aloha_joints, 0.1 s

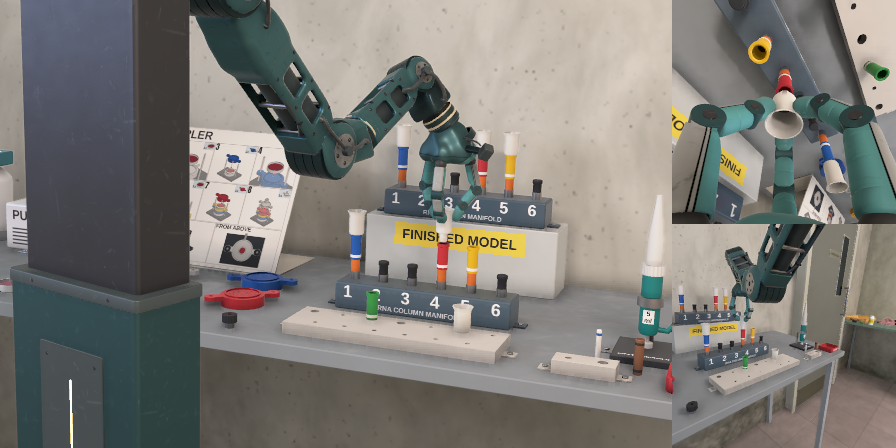R joints -1 38 81 -27 -88 -140, 616 -37 185, 1 1 -100, -71 70 0, 20, tips 0 -18 151, 16 9 151, -17 10 151. Torso joints 787. Base. Camera -1019 -1038 551, 78 59 -20, 61 -79 3
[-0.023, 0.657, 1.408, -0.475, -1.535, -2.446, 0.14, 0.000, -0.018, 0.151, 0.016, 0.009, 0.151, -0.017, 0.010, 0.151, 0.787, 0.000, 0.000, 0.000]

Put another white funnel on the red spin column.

[-0.019, 0.643, 1.406, -0.468, -1.513, -2.439, 0.04, 0.000, 0.001, 0.141, -0.006, -0.004, 0.137, 0.006, -0.004, 0.136, 0.787, 0.000, 0.000, 0.000]
